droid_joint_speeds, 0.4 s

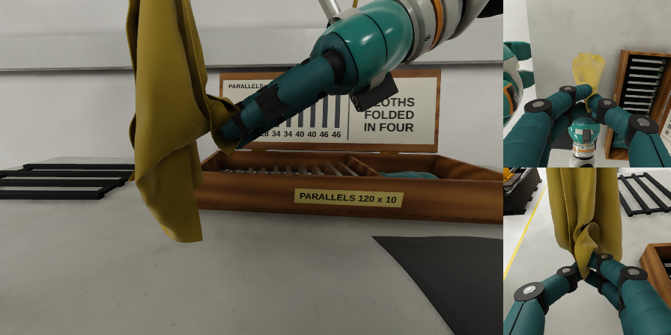R joints 100 67 -80 124 117 -24 60, 396 39 160, -1 85 -52, 100 0 -1, 0, tips 0 -8 145, 12 1 147, -12 2 148. L joints 153 63 -95 97 -46 98 65, 394 110 367, 1 0 -100, 100 0 1, 0, tips 0 8 146, 12 -3 147, -12 -6 148. Torso joints 441. Base. Head 5 16. Camera 197 8 177, 96 8 -28, 9 -100 0

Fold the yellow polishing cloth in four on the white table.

[0.00, 0.00, 0.00, 0.00, 0.00, 0.00, 0.00, 0.60, 0.000, -0.083, 0.010, 0.000, 0.093, 0.007, 0.000, 0.094, 0.007, 0.00, 0.00, 0.00, 0.00, 0.00, 0.00, 0.00, 1.00, 0.000, 0.000, 0.000, 0.000, 0.000, 0.000, 0.000, 0.000, 0.000, 0.000, 0.000, 0.000, 0.000, 0.00, 0.00]
